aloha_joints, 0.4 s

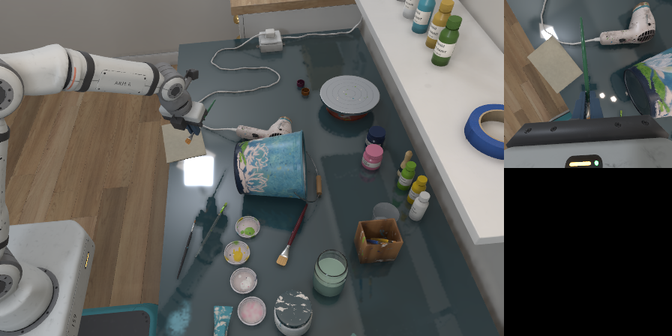R joints -43 25 102 10 38 -30, 471 411 176, 12 25 -96, 91 -41 1, 6. Torso joints 426. Camera 619 -389 947, 0 64 -77, 100 -7 -6
[-0.745, 0.438, 1.779, 0.169, 0.664, -0.528, 0.06, 0.426]

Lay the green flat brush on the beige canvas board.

[-0.885, 0.555, 1.817, 0.157, 0.498, -0.395, 0.00, 0.426]
